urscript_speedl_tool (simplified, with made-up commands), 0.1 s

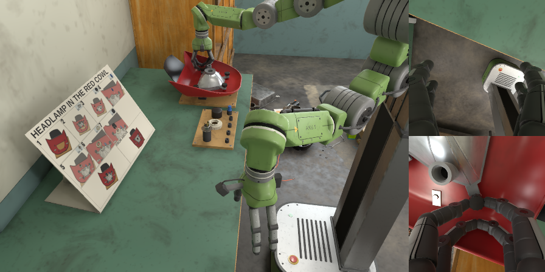R -22 675 1423, 0 100 0, -100 0 -4, 16, tips 16 -16 145, 18 16 145, -18 4 140, -18 -4 140. L 103 604 463, 0 100 0, -20 0 98, 126, tips 18 74 147, 18 -74 147, -18 -74 147, -18 74 147. Base. Camera 730, -1 61 79, 100 2 0

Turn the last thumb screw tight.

right: speedl(in_tool([0.001, -0.007, -0.001, 0.00, 0.00, 0.53]), a=5)
right: rq_move(252)
right: set_thumb([0.000, 0.000, 0.000])
right: set_index([0.000, 0.000, 0.000])
right: set_middle([0.000, 0.000, 0.000])
right: set_ring([0.000, 0.000, 0.000])
left: speedl(in_tool([0.000, 0.000, 0.000, 0.00, 0.00, 0.00]), a=5)
left: rq_move(0)
left: set_thumb([0.000, 0.000, 0.000])
left: set_index([0.000, 0.000, 0.000])
left: set_middle([0.000, 0.000, 0.000])
left: set_ring([0.000, 0.000, 0.000])
set_base([0.000, 0.000, 0.00])
